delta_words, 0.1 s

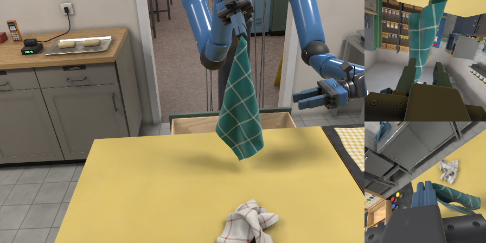R 142 296 892, 7 50 -87, -89 43 18, 2. L 321 510 869, -98 17 -8, 8 0 -100, 33. Base. Camera 1547, -4 54 84, 100 7 0

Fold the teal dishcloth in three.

R right 0 open 1 B500500500
